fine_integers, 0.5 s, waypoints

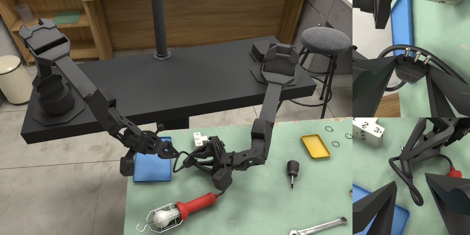R 453 -65 94, 12 71 -70, 77 38 51, 34. L 454 -1 44, -43 -80 -43, 36 29 -89, 33. Camera 933 -122 760, -68 10 -72, 19 98 -4
45263,-6494,9379,-12152,-24104,-10835,3401,45422,-55,4446,-8285,-23820,15812,3337

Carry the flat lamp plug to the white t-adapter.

45656,-2283,4945,-12482,-23751,-10405,2644,45425,-48,4434,-8285,-23835,15802,2839
